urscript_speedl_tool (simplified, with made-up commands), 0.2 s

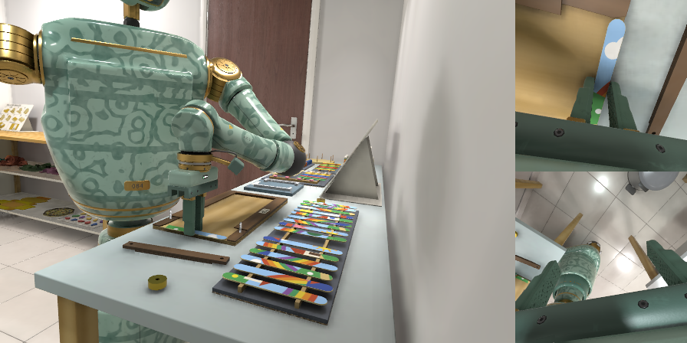R -420 -84 245, 0 100 0, -88 0 -48, 110. L -120 219 597, 0 100 -1, -36 -1 -93, 19. Base. Camera 240, 1 16 99, 100 -5 0

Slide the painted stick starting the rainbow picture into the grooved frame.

right: speedl(in_tool([0.000, 0.000, 0.000, 0.00, 0.00, 0.00]), a=5)
right: rq_move(0)
left: speedl(in_tool([0.000, 0.000, 0.000, 0.00, 0.00, 0.00]), a=5)
left: rq_move(181)
set_base([0.000, 0.000, 0.00])
